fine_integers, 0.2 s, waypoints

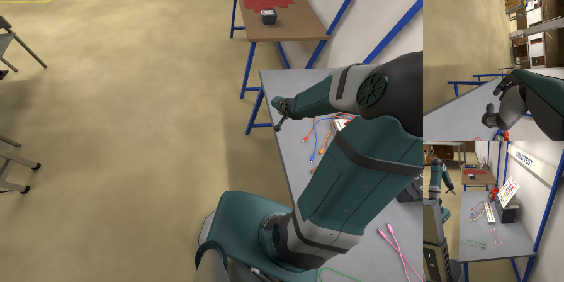R 575 65 220, 35 -40 -85, 69 72 -6, 13, tips 17 27 106, 17 67 108, 6 43 74. Base. Head 21 61. Camera 3 196 840, 45 17 -88, 35 -94 0
57471,6531,22026,9621,24381,-3515,1310,1720,2718,10638,1717,6723,10786,634,4334,7391,0,0,0,3611,10722

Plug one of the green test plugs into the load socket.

57338,6575,22101,9671,24371,-3473,1396,1718,2725,10637,1671,6745,10800,634,4337,7379,-11249,-3,3,3605,10722
